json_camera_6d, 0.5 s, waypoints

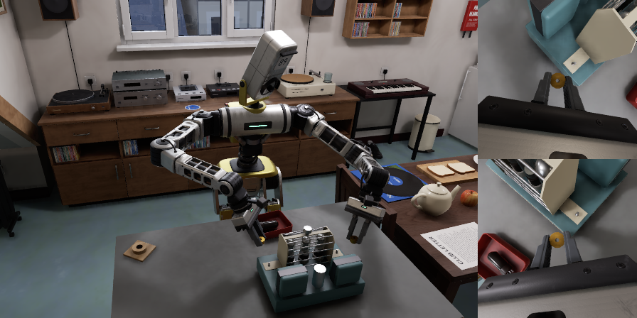R 67 256 1117, 44 86 24, -38 43 -82, 23. L 373 255 1132, -32 94 6, -78 -30 55, 23. Base. Camera 856, 1 -88 -47
{"right": {"position": [0.067, 0.256, 1.117], "rotation": [0.813, -0.274, -0.515, -0.377, 0.427, -0.822], "gripper": 0.023}, "left": {"position": [0.373, 0.255, 1.132], "rotation": [-0.541, -0.131, -0.830, -0.777, -0.300, 0.554], "gripper": 0.023}, "base": [0.000, 0.000, 0.000]}

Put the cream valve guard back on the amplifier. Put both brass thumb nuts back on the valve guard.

{"right": {"position": [0.088, 0.284, 1.068], "rotation": [0.874, -0.447, -0.193, 0.042, 0.464, -0.885], "gripper": 0.000}, "left": {"position": [0.323, 0.261, 1.122], "rotation": [-0.248, -0.060, -0.967, -0.955, -0.150, 0.255], "gripper": 0.000}, "base": [0.000, 0.000, 0.000]}
